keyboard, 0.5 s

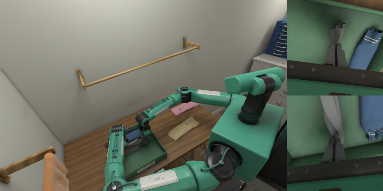R -103 864 647, -5 100 7, -46 -9 88, 3. L -251 864 570, -4 100 7, -46 -8 89, 2. Base. Camera 1730, -8 60 80, 99 13 0

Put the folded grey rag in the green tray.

R> d6 f25 s14 k2 l1 x3 L> d7 f25 s13 k2 l2 x2
